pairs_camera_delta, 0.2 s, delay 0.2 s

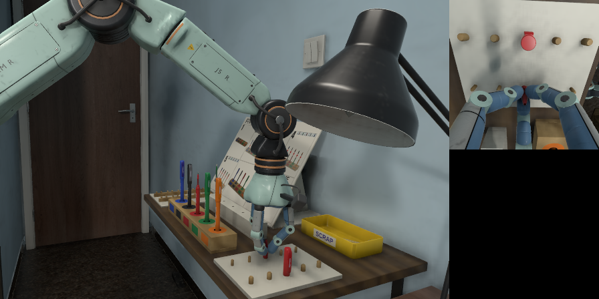R 81 191 668, -3 99 13, -100 -4 3, 4, tips 0 -10 146, 9 5 146, -9 4 146. Base. Camera 309, 2 -99 -13

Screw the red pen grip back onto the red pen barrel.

position x=+1 y=-91 z=-10 rotation rx=+0.1 ry=-1.5 rz=-0.5 grip=-4 thumb thumb_x=+0 thumb_y=+9 thumb_z=-5 index index_x=-13 index_y=-7 index_z=-8 middle middle_x=+14 middle_y=-6 middle_z=-8
